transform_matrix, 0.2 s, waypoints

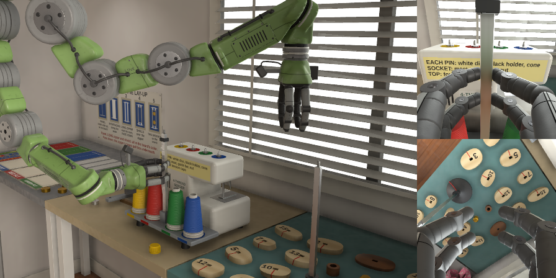R 464 -587 391, 0 0 -100, 66 75 0, 30, tips 19 -23 147, 18 23 146, -18 23 146, -18 -23 146. L 398 -181 206, 100 -1 0, -1 -100 0, 7, tips 18 11 145, 18 -12 146, -18 -12 146, -18 11 145. Base. Camera -457 -1275 606, 67 71 -22, 73 -69 1
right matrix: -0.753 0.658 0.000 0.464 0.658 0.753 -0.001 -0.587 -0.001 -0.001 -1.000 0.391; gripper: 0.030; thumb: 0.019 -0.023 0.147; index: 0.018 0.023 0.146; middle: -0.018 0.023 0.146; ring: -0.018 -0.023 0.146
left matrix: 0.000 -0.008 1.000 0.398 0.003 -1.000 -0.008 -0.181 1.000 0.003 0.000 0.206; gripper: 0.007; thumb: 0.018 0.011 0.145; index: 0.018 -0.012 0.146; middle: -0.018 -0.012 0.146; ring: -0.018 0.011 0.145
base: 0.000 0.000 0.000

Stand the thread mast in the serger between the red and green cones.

right matrix: -0.753 0.658 -0.001 0.464 0.658 0.753 -0.002 -0.587 0.000 -0.002 -1.000 0.391; middle: -0.018 0.022 0.146
left matrix: 0.000 -0.008 1.000 0.398 0.002 -1.000 -0.008 -0.180 1.000 0.002 0.000 0.206; gripper: 0.000; thumb: 0.018 0.012 0.145; index: 0.018 -0.011 0.146; middle: -0.018 -0.011 0.146; ring: -0.018 0.010 0.145
